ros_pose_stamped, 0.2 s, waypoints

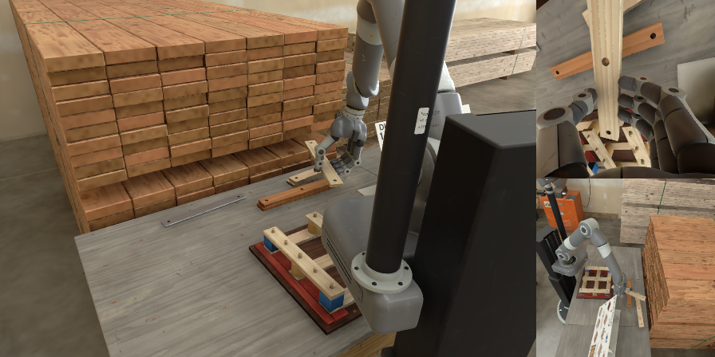R 576 -40 124, 3 19 -98, -6 -98 -20, 34, tips 0 -60 178, 30 -3 168, 0 -3 167, -30 -3 167. Base. Camera -466 429 701, 85 -20 -48, -23 -97 0
pose: {position: {x: 0.5764, y: -0.0400, z: 0.1243}, orientation: {x: -0.995, y: 0.033, z: -0.013, w: 0.098}}
gripper: {position: 0.0336}
thumb: {thumb_x: 0.0000, thumb_y: -0.0597, thumb_z: 0.1779}
index: {index_x: 0.0303, index_y: -0.0027, index_z: 0.1676}
middle: {middle_x: 0.0000, middle_y: -0.0028, middle_z: 0.1675}
ring: {ring_x: -0.0303, ring_y: -0.0028, ring_z: 0.1674}
base: {forward: 0.0000, left: 0.0000, turn_left: 0.000}

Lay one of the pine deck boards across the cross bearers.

pose: {position: {x: 0.5445, y: -0.0391, z: 0.1242}, orientation: {x: -0.990, y: -0.093, z: 0.001, w: 0.103}}
gripper: {position: 0.0189}
thumb: {thumb_x: 0.0000, thumb_y: -0.0418, thumb_z: 0.1777}
index: {index_x: 0.0303, index_y: -0.0084, index_z: 0.1642}
middle: {middle_x: 0.0000, middle_y: -0.0103, middle_z: 0.1633}
ring: {ring_x: -0.0303, ring_y: -0.0102, ring_z: 0.1633}
base: {forward: 0.0001, left: 0.0000, turn_left: 0.000}
